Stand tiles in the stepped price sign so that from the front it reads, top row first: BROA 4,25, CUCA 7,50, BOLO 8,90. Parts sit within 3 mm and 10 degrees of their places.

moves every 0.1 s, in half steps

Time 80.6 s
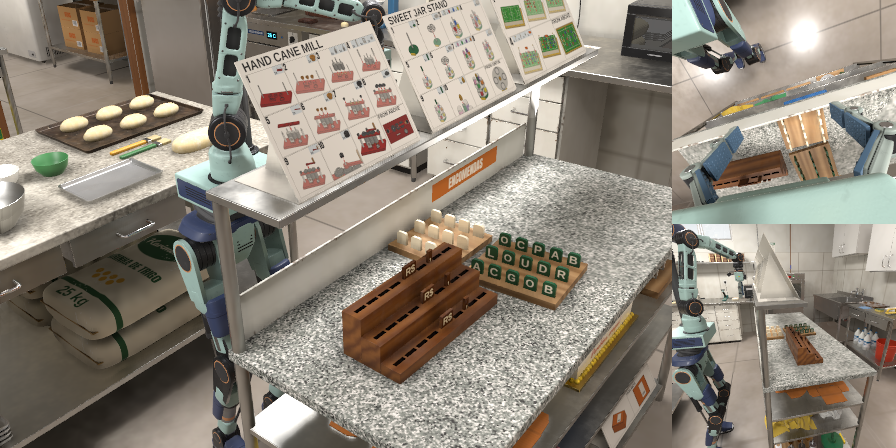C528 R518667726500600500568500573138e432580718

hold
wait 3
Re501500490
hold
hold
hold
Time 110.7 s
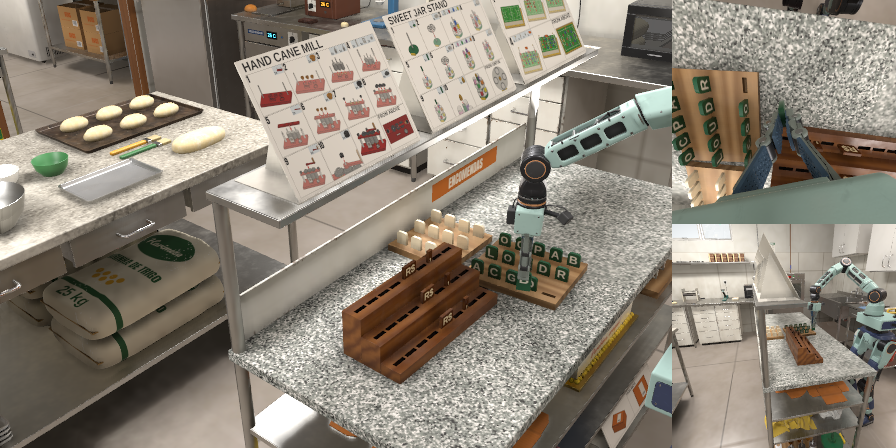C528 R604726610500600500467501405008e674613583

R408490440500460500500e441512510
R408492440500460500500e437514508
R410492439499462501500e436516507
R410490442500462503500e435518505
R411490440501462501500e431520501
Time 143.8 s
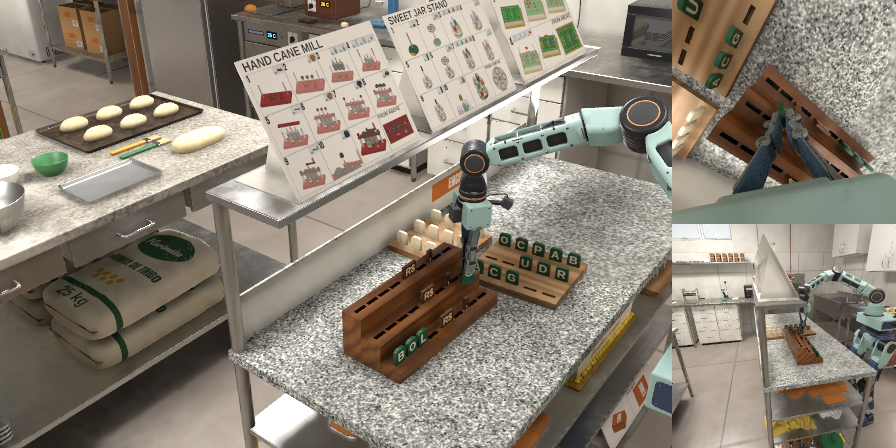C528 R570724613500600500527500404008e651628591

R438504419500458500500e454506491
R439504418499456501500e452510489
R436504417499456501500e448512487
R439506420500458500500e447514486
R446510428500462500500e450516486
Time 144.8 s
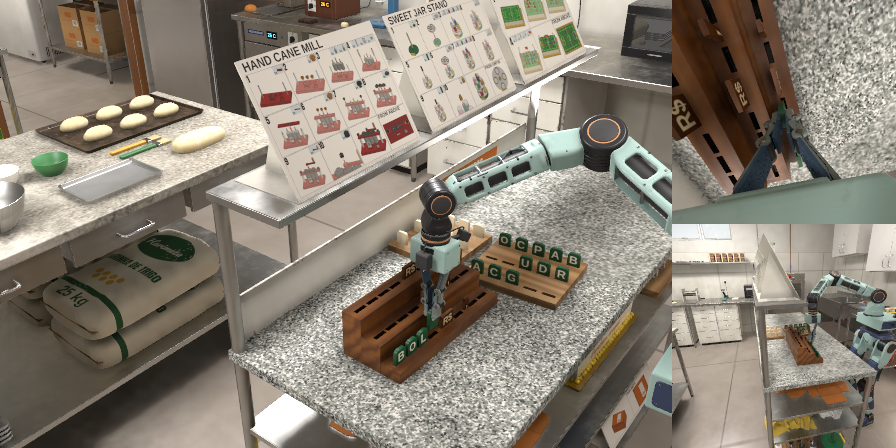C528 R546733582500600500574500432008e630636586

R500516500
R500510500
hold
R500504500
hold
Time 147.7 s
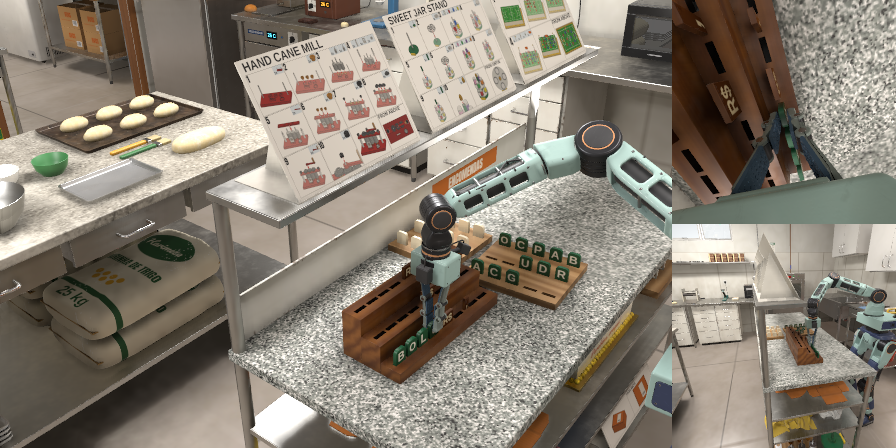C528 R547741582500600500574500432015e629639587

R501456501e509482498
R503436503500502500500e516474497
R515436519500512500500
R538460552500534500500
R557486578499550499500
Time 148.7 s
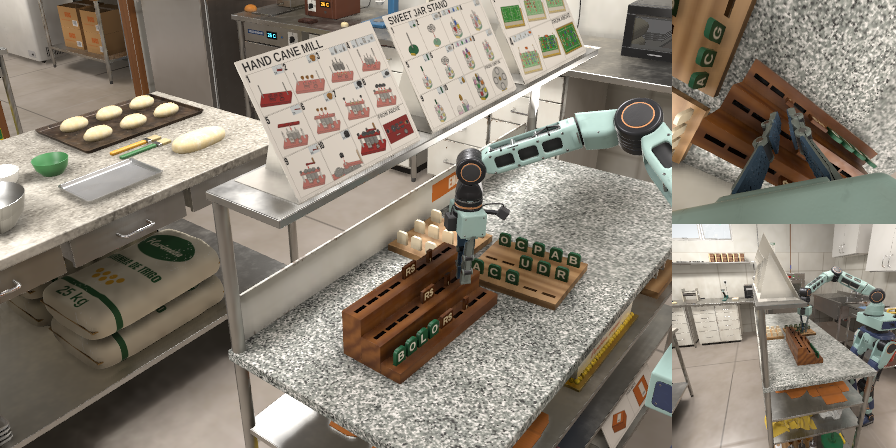C528 R570727613500600500512500401015e649629591

R565502587501558499500e536500508
R564502583500556500500
R565502584500556500500
R565502587500556500500
R560506581501552499500
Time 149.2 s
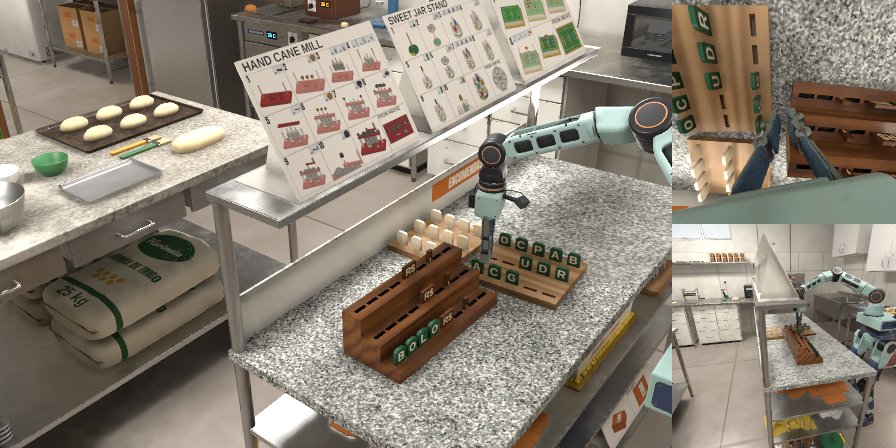C528 R588728636499600500459499409015e658630593

R553512571501548499500e514518512
R540522553501536499500e512524513
R520534528500518500500
R505536509
R500526500
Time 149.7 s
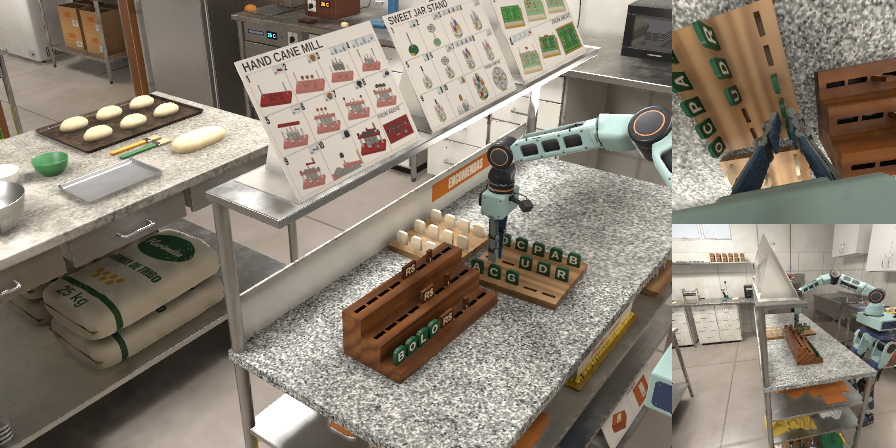C528 R595735646500600499440499420015e660635596

R500512500
R500504500
hold
hold
hold
R500508500500500500510
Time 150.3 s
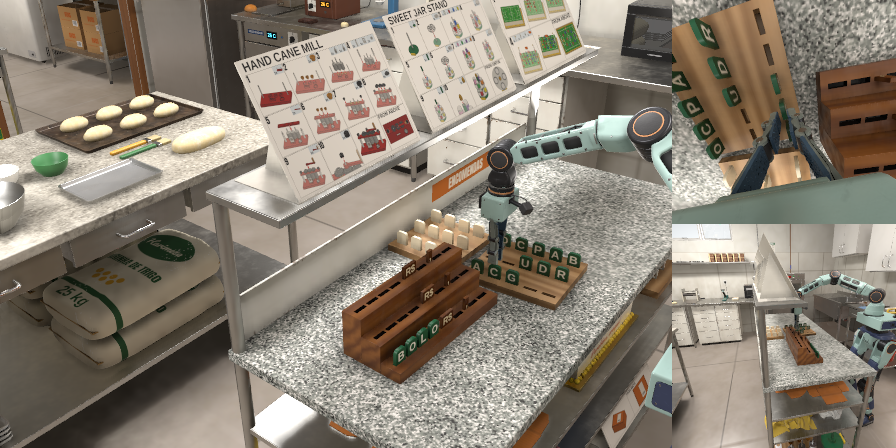C528 R595736646500600500440500420015e660636596

R500518500
R499524499
R500524500
R500520500
R500516500
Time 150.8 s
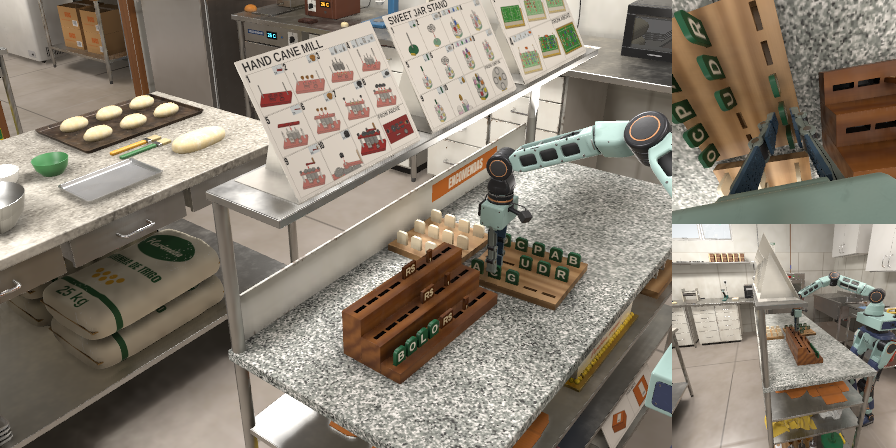C528 R595742646500600500440500420025e659639597

R500512500
R500506500
hold
hold
R500500500500500500475
hold
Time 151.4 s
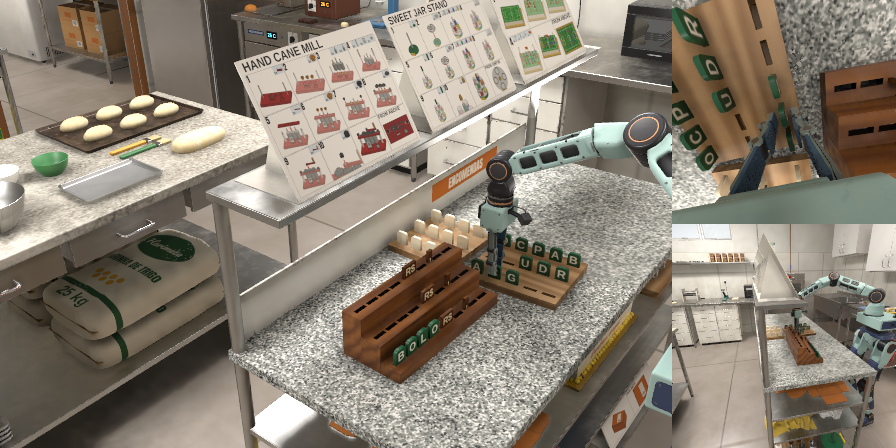C528 R595743646500600500440500420023e659639597

hold
hold
hold
hold
R500490500
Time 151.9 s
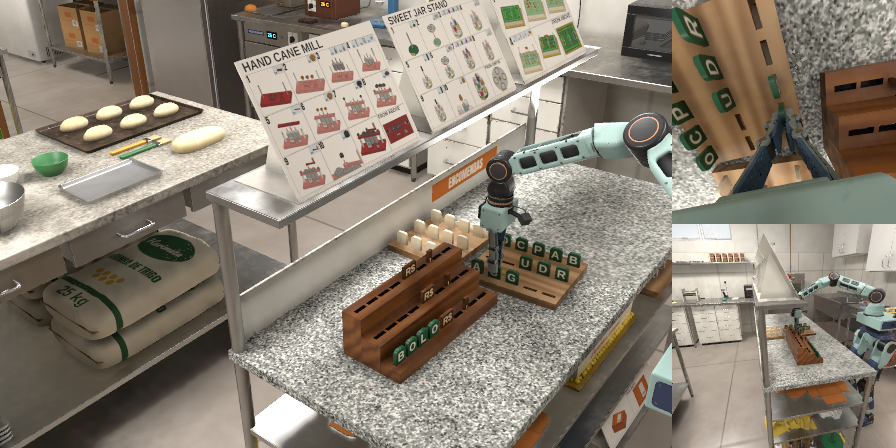C528 R595743646500600500440500420008e659639597

R500476500
R499454499
R499434496500498500500e506468489
R485426484500490500500e502466487
R462434464500480500500e488468484
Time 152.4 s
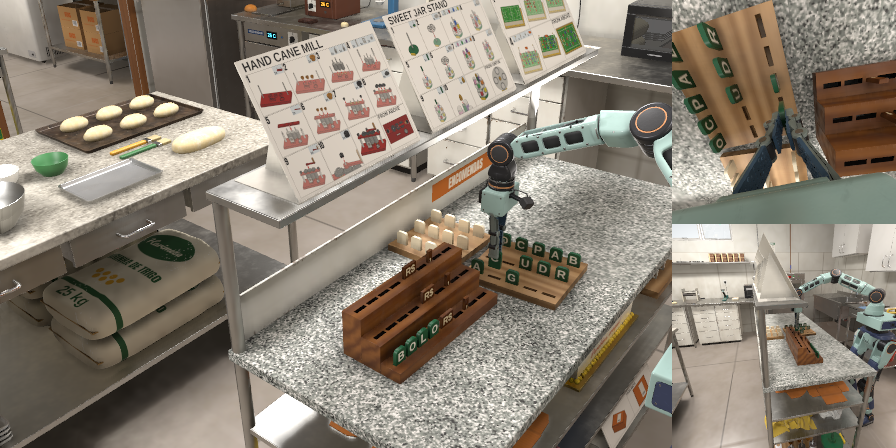C528 R594732645500600500441500419008e661632594

R442446445499472499500e474472483
R434456436499466499500e470478484
R434460436500464500500e468482486
R433464434500464500500e465488485
R431470433500464500500e461492487
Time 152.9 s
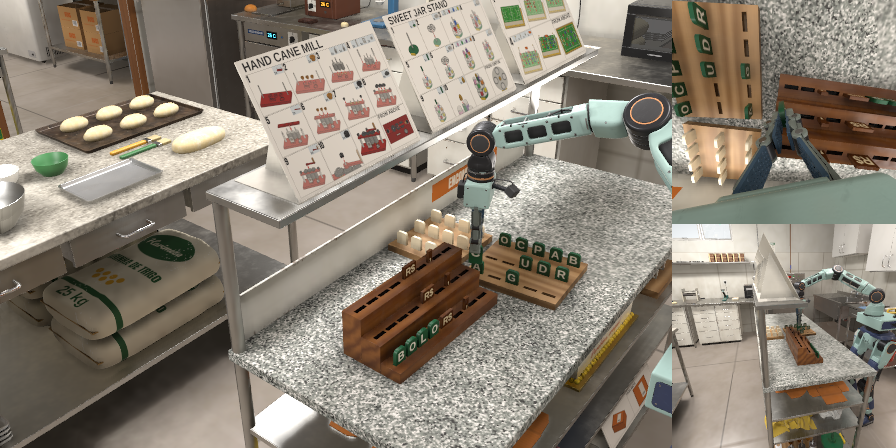C528 R576717628500600500470500404008e653626590

R430476431500462500500e457496488
R427484431500462500500
R427496431500462500500
R426502430499462501500
R429502430499464501500e448516487
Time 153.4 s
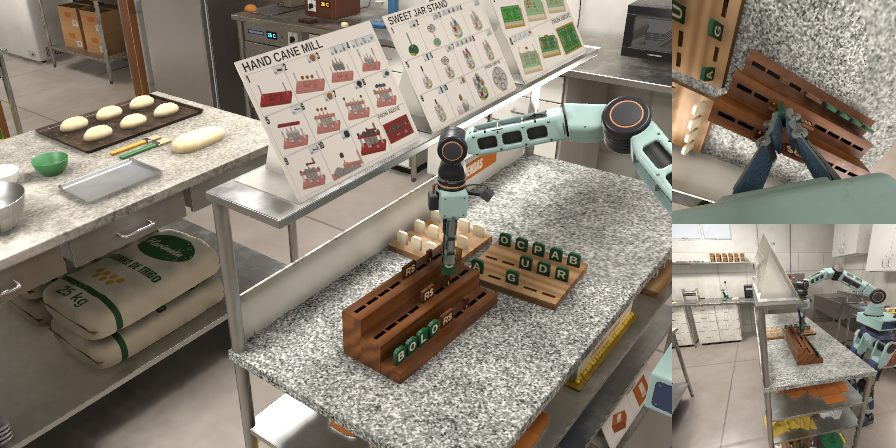C528 R557714609500600500506500400008e639626586

R429502430500462500500e447520486
R429504430500462500500
R427504431501462501500
R429504430501462501500
R429506430500462503500
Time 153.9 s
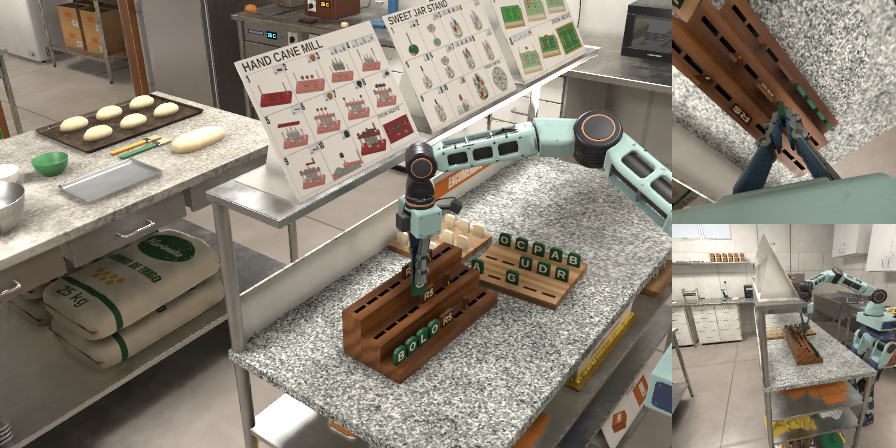C528 R537715590501600500541500409008e623632580

R426506430499462501500e435532467
R430508434500464500500e435538464
R434508436501464501500
R443510443501470501500
R458514460501478501500
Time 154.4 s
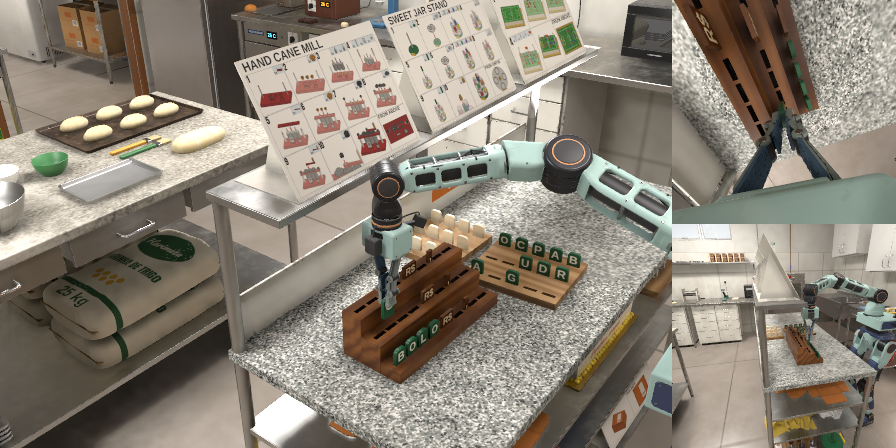C528 R520717573501600500567500426008e606640569

R473522476500486503500
R488524489
R497520497500498500500
R500516500
R500512500
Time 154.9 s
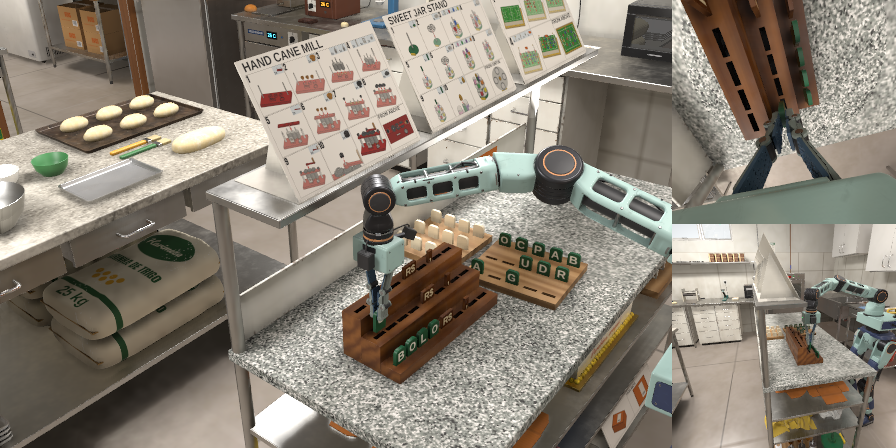C528 R515723568500600500574500433008e602644566

R500506500
R500502500
R500502500
hold
hold
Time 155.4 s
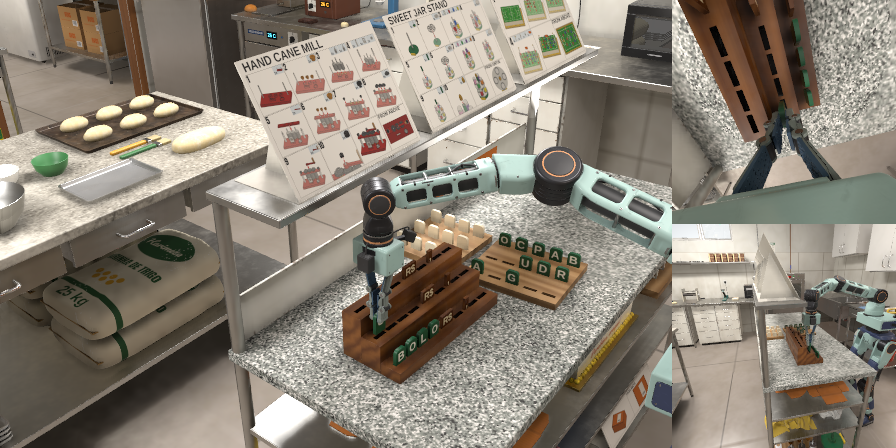C528 R515724569500600500574500433008e602644566

R500500500
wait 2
R501502499
R501506499
R501508499
R501510499
R500512500
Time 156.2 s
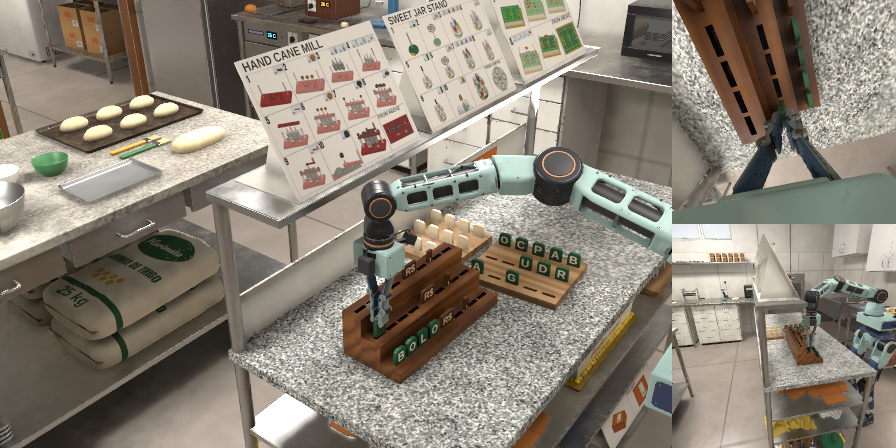C528 R515725568500600500574500433008e602644567

R500512500
R499510499
R500512500
R500512500
R500510500
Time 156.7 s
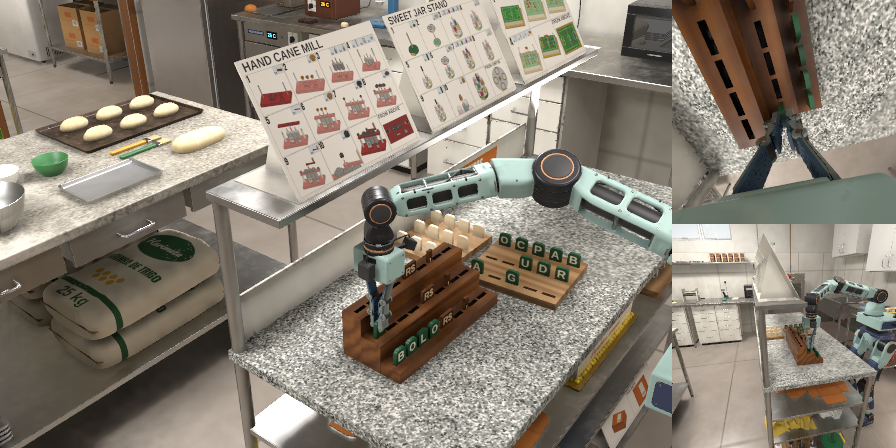C528 R515729568500600500574500433008e602646567

hold
hold
hold
R500500500500500500510
R500500500500500500507
hold
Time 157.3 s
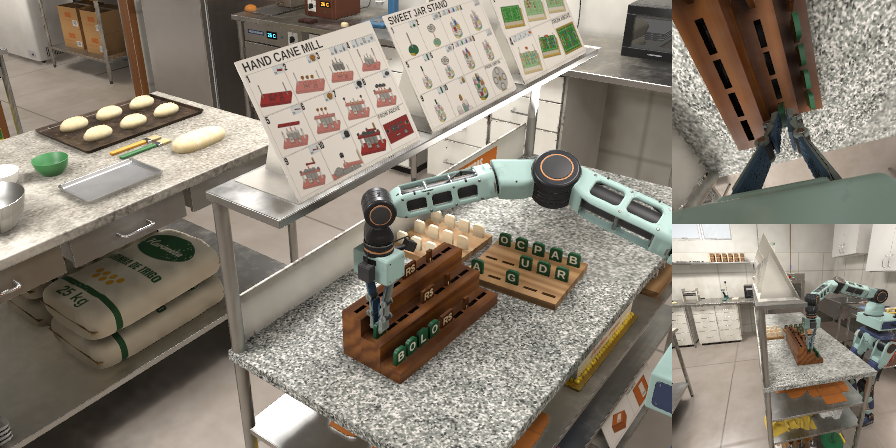C528 R515729568500600500574500433011e602646567

hold
R500492500
R500478500
R501456501
R504436504500502500500e507476499
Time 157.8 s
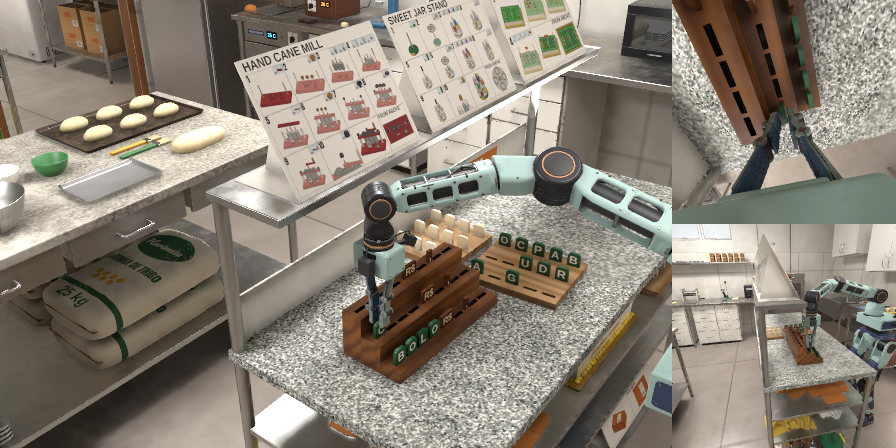C528 R515724568500600500574500433015e602643566

R520438517500510500500e522470512
R549468542500520500500e548468538
R572492562499528499500
R580504568497532500500
R579510566499532499500
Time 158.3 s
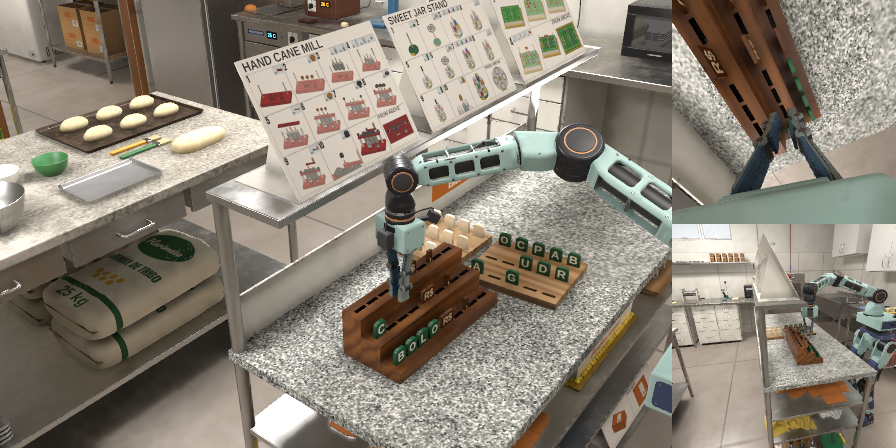C528 R529716580500600500559500419015e616635576

R579510566499534499500e570480542
R579510569500534500500e570484539
R577510568500532500500
R579510566499532499500
R579510566499532499500
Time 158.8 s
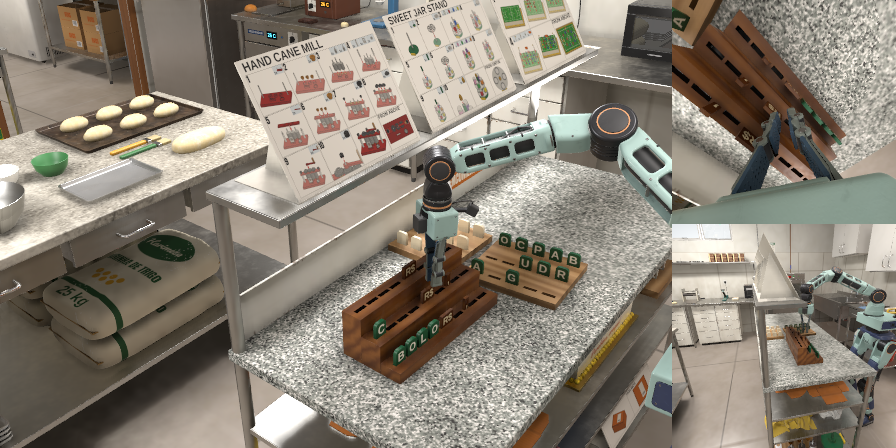C528 R550719598500600500531500405015e635629586

R580512568499532499500e563492522
R577510568500532500500e560494519
R577510568500532500500e559494514
R579510566501532499500e553494511
R579510566500532497500e552496510
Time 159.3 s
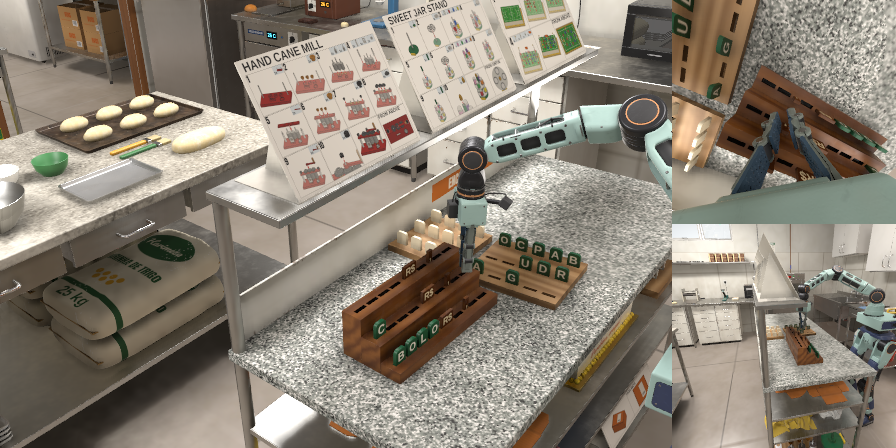C528 R572722617500600500501500400015e652627590

R580510568499532499500
R576510566500532500500
R577512568500532500500
R579510566500532500500e544506506
R579510566500532500500e542510508
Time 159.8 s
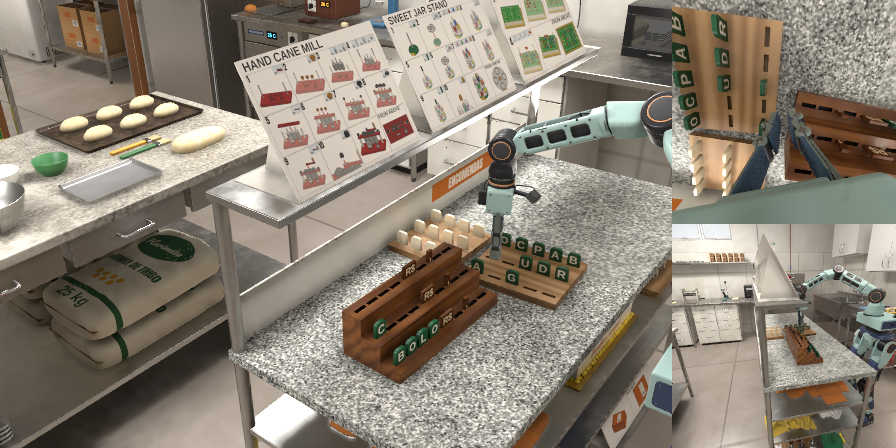C528 R594725635500600500470499404015e665627592

R577510568501532499500e536512508
R577510568501532499500e534514507
R575514562500530500500
R567518556500528500500
R549526542501522499500
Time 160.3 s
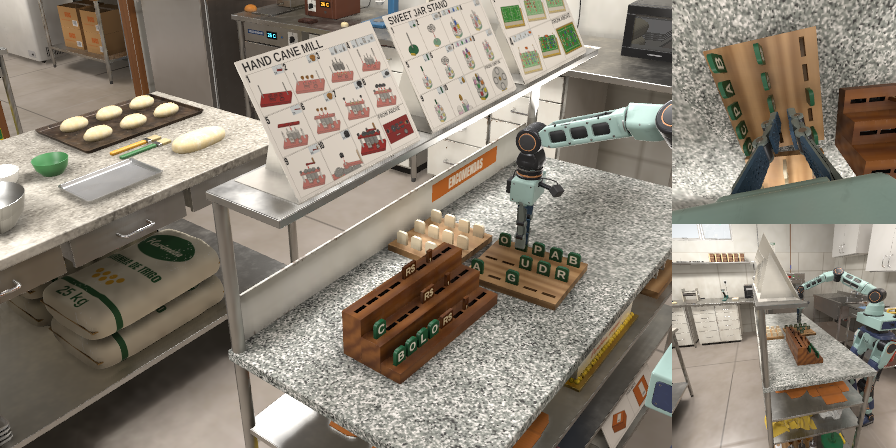C528 R614729652500600500444499417015e674631594

R524536521
R507536507
R499526501500500500500
R499514499
R500504500
